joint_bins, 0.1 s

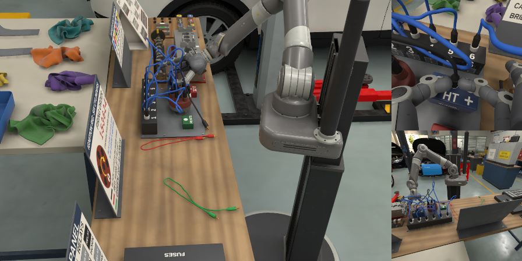R joints 88 54 44 111 43 34 -54, 572 -296 85, 76 36 -55, 45 -89 3, 8, tips 0 -20 158, 30 95 176, 0 12 161, -30 94 176. Torso joints 812. Base. Camera 198 1501 1171, 11 -79 -60, -99 -17 3

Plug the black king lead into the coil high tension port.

128 128 128 128 128 128 128 26 128 127 128 128 128 128 128 129 128 128 128 128 128 128 128 128
